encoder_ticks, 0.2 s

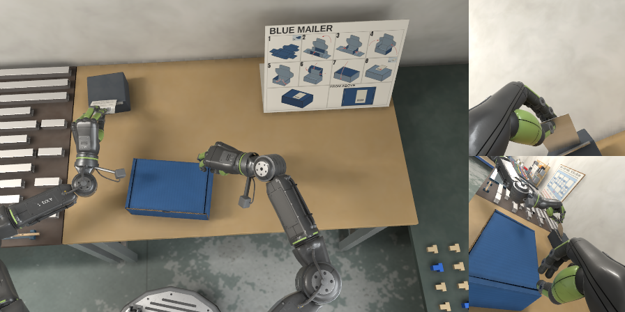R joints 87 39 -84 75 131 -55 -57, 567 -85 137, 7 34 -94, 18 92 35, 8, tips 15 35 124, 24 58 125, 6 59 125, -10 41 66, -22 39 60. L joints 67 50 -83 98 -33 -61 112, 671 263 151, 89 7 -45, -43 -17 -88, 0, tips 15 -41 123, 23 -51 125, 6 -53 124, -10 -43 56, -22 -41 51. Torso joints 298. Base. Camera 194 -231 1290, 34 7 -94, 19 -98 0
3041,2495,1097,2904,3542,1424,1403,8,15,35,124,24,58,125,6,59,125,-10,41,66,-22,39,60,2809,2616,1109,3167,1676,1359,3326,0,15,-41,123,23,-51,125,6,-53,124,-10,-43,56,-22,-41,51,298,0,0,2048

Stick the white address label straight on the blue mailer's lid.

3041,2496,1097,2905,3542,1424,1403,8,15,35,124,24,58,125,6,59,125,-10,41,66,-21,39,60,2806,2612,1119,3267,1700,1302,3266,0,16,-51,119,21,-44,123,6,-48,122,-10,-43,55,-21,-41,51,298,0,0,2048
